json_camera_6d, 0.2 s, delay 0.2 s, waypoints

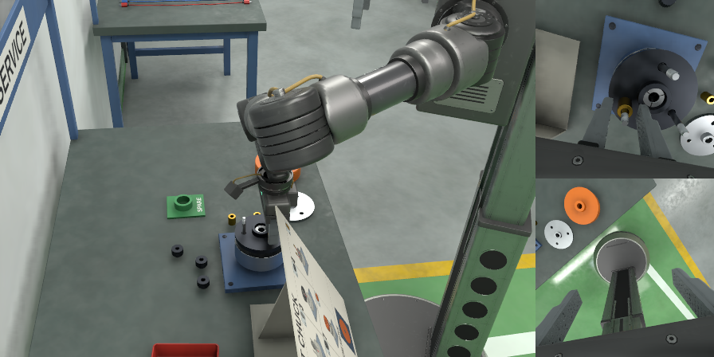R 216 -383 1405, -3 79 61, 29 -58 76, 110. L 9 110 1238, -3 79 61, -14 -61 78, 30. Base. Camera 957, 3 -79 -61
{"right": {"position": [0.216, -0.383, 1.405], "rotation": [-0.956, -0.203, 0.213, 0.293, -0.576, 0.763], "gripper": 0.110}, "left": {"position": [0.009, 0.110, 1.238], "rotation": [-0.990, 0.058, -0.128, -0.137, -0.611, 0.780], "gripper": 0.030}, "base": [0.000, 0.000, 0.000]}

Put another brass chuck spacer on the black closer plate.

{"right": {"position": [0.217, -0.383, 1.405], "rotation": [-0.956, -0.204, 0.213, 0.293, -0.576, 0.763], "gripper": 0.110}, "left": {"position": [0.004, 0.043, 1.201], "rotation": [-0.990, 0.057, -0.128, -0.136, -0.611, 0.780], "gripper": 0.030}, "base": [0.000, 0.000, 0.000]}
